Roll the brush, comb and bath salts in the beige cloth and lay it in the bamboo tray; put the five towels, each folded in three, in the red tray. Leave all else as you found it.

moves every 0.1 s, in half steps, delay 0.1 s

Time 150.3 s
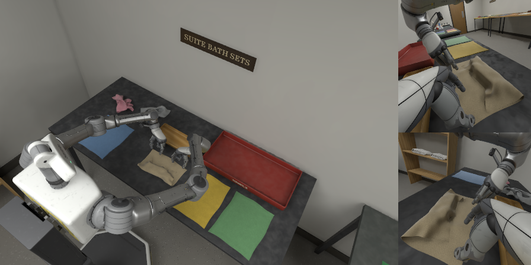C550 R481848474478592466416500555039t512513634i516589635m507547581r489544571e504777396 L443849499476591466417499555038t513487634i517412635m506453580r489456571e365780487

R504514496493498502500 L504506490
R503508494494500500500 L501504493499500501500
R501504496 L497500494499500501500
L497498494
R499498499500500500500
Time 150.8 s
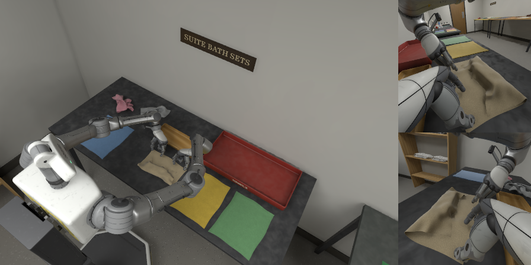C550 R483852473477589462416501555039t512513634i516589635m507547581r489544571e500778401 L444851498474589463417499555038t513487634i517412635m506453580r489456571e371780484

R497496497
hold
hold
hold
L494496497
hold
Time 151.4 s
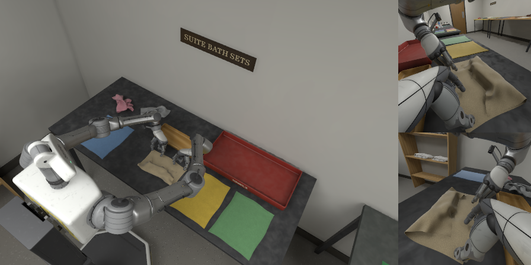C550 R483851473476589461416501554039t512513634i516589635m507547581r489544571e500778401 L444851498474589463417498555038t513487634i517412635m506453580r489456571e371780484

hold
hold
R497502497 L496502496
R497508497 L496508496
R496514499 L497514497
R494514497 L497514497
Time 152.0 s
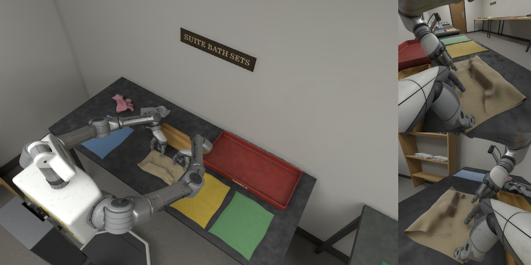C550 R482852473476589461416501555039t512513634i516589635m507547581r489544571e499779401 L444852498474589463417499555038t513487634i517412635m506453580r489456571e371781484

R494512497 L498512496
R497508497 L496508496
R497508497t500501500 L496506496
hold
hold
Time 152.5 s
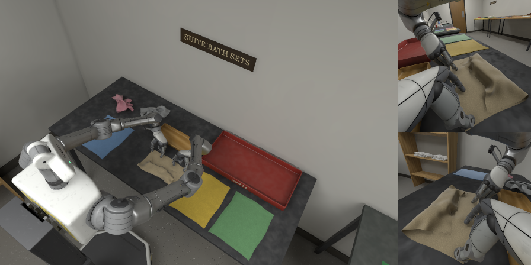C550 R482855473477589461416502555040t512512634i516589635m507547581r489544571e497780403 L444855498474589463417498555038t513487633i517412635m506453580r489456571e374781482

Lt500501501
Rt500503500i500496500m500500499 Li499499500
Rt500508500i500491500m500500497r500500498 Lt500499501i499501500
Rt501515499i501484499m500500496r500500497 L498506496t501496500i500505500
R494506500t502523497i502479497r500500497 L500506494t501492500i500509500
R490506502t502524496i502482496m500500497r500500497 L501506493t501491500i500512500
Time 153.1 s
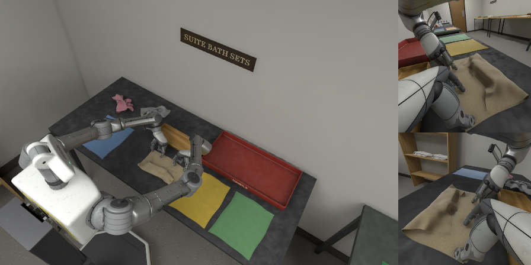C550 R482855473477589461416503555034t512513634i517581635m507547578r489544569e497780403 L444855498473589464417498555038t512487634i516412635m506453580r489456571e375780482

R489506500t501521496i501486496m500500497r500500497 L501506493t502491500i500512500
R492502500t500514497i500490497m500500497r500500497 L500506492t502491500i500507500
R492500500t500509498i501492498m500500497r500501497 L501506490i500505500
R493498502t499507499i500493499m500500497r500501497e490492516 L500506489t502490500i500505500
R493498502t499505500i500495500m500500497r500501497 L500506489t502488500
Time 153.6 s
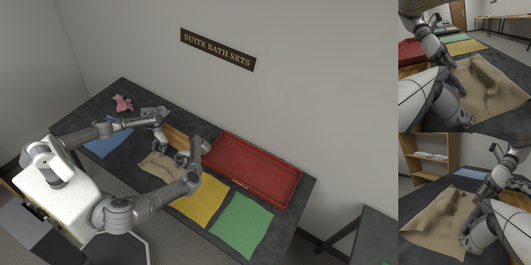C550 R481856474477589461416502554000t518542629i519558630m507547573r489544565e496781403 L445855497473589464417497555029t513484634i517425636m507453580r489456571e376780481

Rt497487505i497515505m499500500r500500499 Lt502487500
Rm499501506r500500507 Lt501491498i500509498m500500499r500500499
Rt497485504m500500507 Lt502483496i502517495m500500497r500500497
R500500497t498487503i499508502r500499506 L497498497500500500500t502476493i503524492m500500496
Rt498488502i499506502r500499503 Lt501481495i502517494r500500497
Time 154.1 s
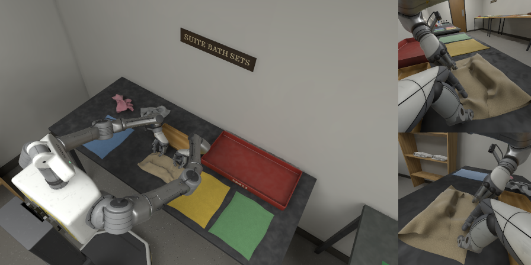C550 R480855474476589462416501554007t516535633i517569635m507547577r489544569e496779404 L446855497473589464417497555007t515470633i518440633m507453578r489456569e376780481

Rt498489501m500500502 Lt500489497m500500497r500500497
Rt498490501 Lt500490498i501508498m500500497r500500497
Ri499503500m500500502 Lt500489497m500500497r500500497
Lt500494499i501505499m500500497r500499497
Rt499495501 Lt499501501i500498502m500500497r500499497
